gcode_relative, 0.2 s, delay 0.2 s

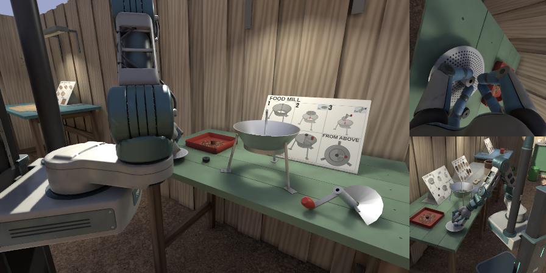R 287 404 71, 28 63 -72, 85 18 49, 20, tips 0 -27 156, 12 0 150, 0 12 150, -27 0 156. Base. Camera 243 -495 373, 20 94 -29, 98 -21 -1

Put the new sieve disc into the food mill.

G91 G1 X24.7 Y-15.7 Z34.7 A-0.8 B0.5 C-4.7 S4.3
